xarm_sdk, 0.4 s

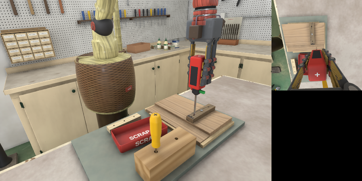R 671 -164 245, 1 -4 -100, 95 -30 2, 41. Base. Camera 821 -686 435, -58 71 -41, 79 61 -7
arm.set_servo_cartesian([670.5, -164.2, 244.6, 178.6, 1.8, 72.3])
arm.set_gripper_position(265)
base.move(0.0, 0.0, 0.0)

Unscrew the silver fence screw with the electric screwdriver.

arm.set_servo_cartesian([673.4, -76.6, 241.4, 178.7, 1.8, 72.8])
arm.set_gripper_position(205)
base.move(0.0, -0.1, 0.0)
